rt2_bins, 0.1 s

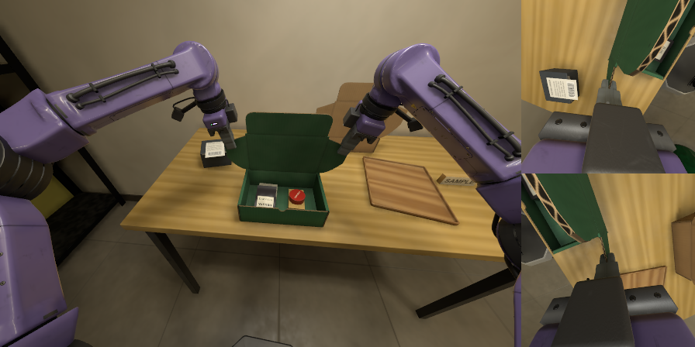R 587 -155 198, 22 19 -96, 97 -10 21, 2. L 567 170 199, 24 -16 -96, -96 -20 -21, 2. Base. Head 9 40. Camera 135 13 461, 76 12 -64, 15 -99 0

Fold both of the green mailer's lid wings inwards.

0 122 131 127 134 130 99 254 122 125 127 122 128 158 255 128 128 128 128 128
